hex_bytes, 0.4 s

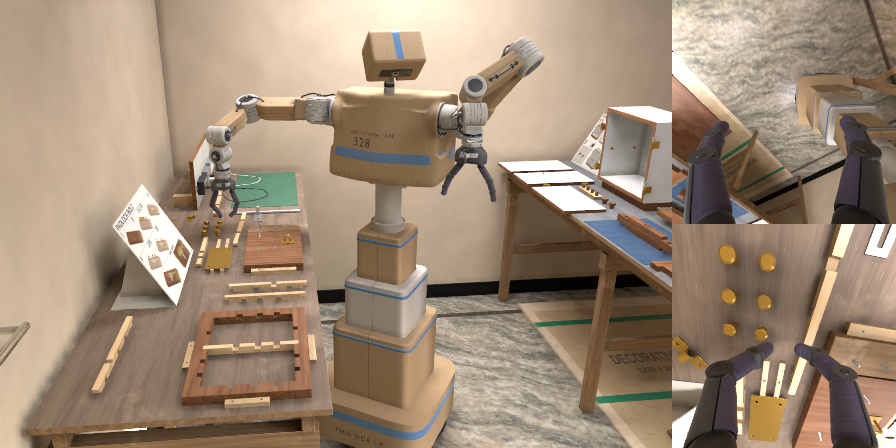R -434 762 2165, 0 100 0, 98 0 21, 24, tips 0 -21 146, 0 20 146. L 386 538 1683, 0 100 0, -88 0 47, 126, tips 0 75 146, 0 -74 147. Base. Camera 849, 0 35 94, 100 1 0

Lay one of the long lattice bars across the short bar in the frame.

7BA7E88027FB80C800D0C8008008008008008008577DE8217FC7F48000008008008008008008006D578A7C9
